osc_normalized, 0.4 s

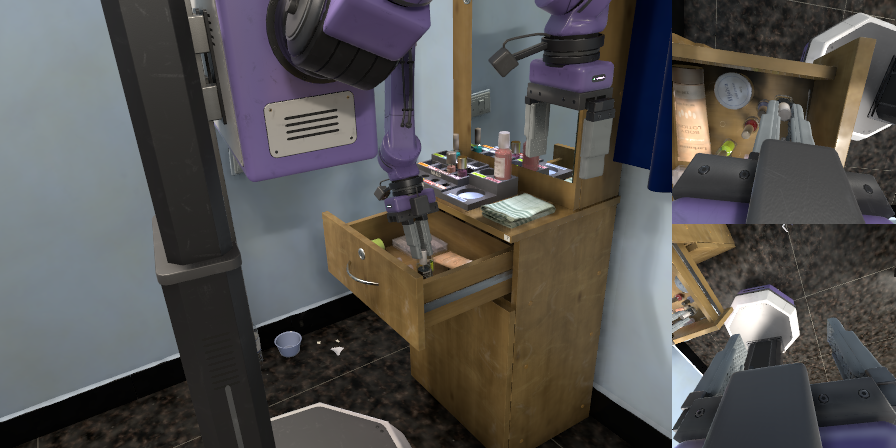R 366 -214 919, 0 0 -100, 0 -100 0, 94. L 324 121 635, 4 -34 -94, -99 -11 0, 14. Base. Camera -116 -764 1159, 26 87 -41, 94 -33 -9

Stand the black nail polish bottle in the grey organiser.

[0.000, 0.000, 0.000, 0.000, 0.000, 0.000, -1.00, 0.164, 0.211, 0.395, 0.001, -0.003, 0.458, 1.00, 0.000, 0.000, 0.000]
